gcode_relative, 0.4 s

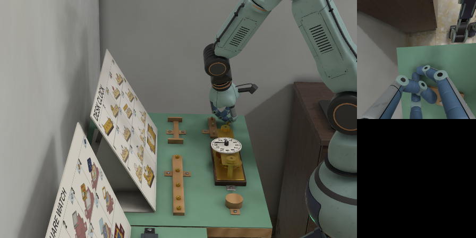R 251 -275 828, -25 -35 -90, 51 74 -43, 15, tips 0 27 99, 7 4 146, -11 4 149. Base. Camera 470 1387 1687, -3 -89 -46, -100 2 4

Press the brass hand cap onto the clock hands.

G91 G1 X2.2 Y2.5 Z0.2 A-12.9 B8.4 C-1.2 S15.0
M100 (thumb) 0.0 0.1 -1.0
